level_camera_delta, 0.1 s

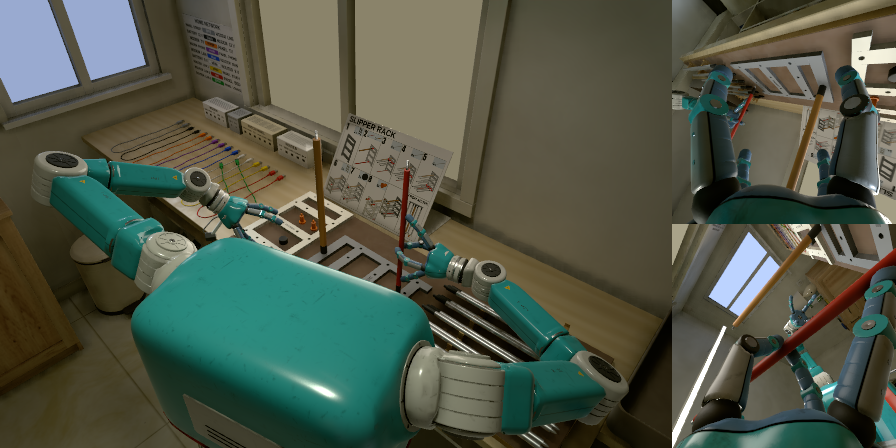R 132 742 869, -83 0 55, -55 0 -83, 5, tips 0 -9 122, 96 0 109, 0 9 123, -97 0 107. L -212 756 966, 75 66 -6, -61 72 34, 126, tips 0 72 123, 73 0 123, 0 -72 123, -73 0 123. Base. Camera 946, -2 61 80, 100 3 0

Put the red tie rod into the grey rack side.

R497505498500500500495t500525479i494500505m500465468r505500504 L500500500t500500500i500500500m500500500r500500500 B500500500
